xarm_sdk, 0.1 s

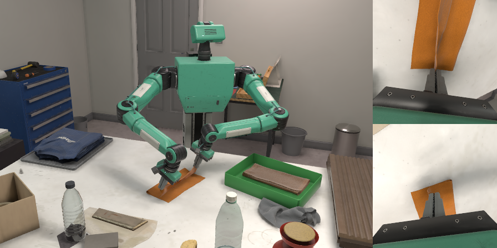R 654 -290 868, -30 -28 -91, -63 -66 41, 2. L 470 -101 870, -25 -25 -94, -65 -67 35, 2. Base. Camera 2026 -377 1687, -93 13 -35, 13 99 2
right.set_servo_cartesian([654.3, -290.1, 868.1, 155.9, 1.2, -44.4])
right.set_gripper_position(13)
left.set_servo_cartesian([469.5, -101.4, 870.2, 159.6, 0.2, -44.2])
left.set_gripper_position(16)
base.move(0.0, 0.0, 0.0)

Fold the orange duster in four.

right.set_servo_cartesian([664.4, -279.8, 851.5, 152.7, 1.2, -44.5])
right.set_gripper_position(0)
left.set_servo_cartesian([480.4, -91.1, 854.1, 157.1, 0.3, -44.2])
left.set_gripper_position(39)
base.move(0.0, -0.1, 0.0)
